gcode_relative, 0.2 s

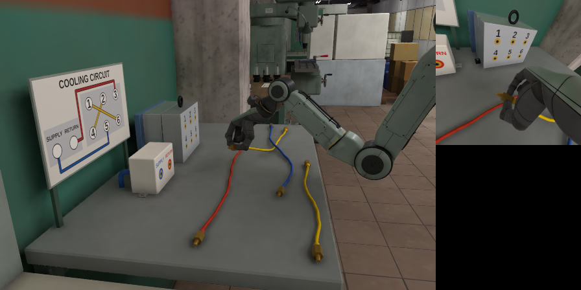R 607 266 894, 0 34 -94, 100 -8 -3, 4, tips 24 40 128, 26 71 129, 8 54 76, -13 52 67. Base. Camera -287 989 1277, 77 -56 -30, -59 -80 -3

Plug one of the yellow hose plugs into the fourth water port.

G91 G1 X19.2 Y6.4 Z0.6 A-0.5 B0.0 C-7.9 S0.0
M100 (index) 0.4 -1.0 -0.9
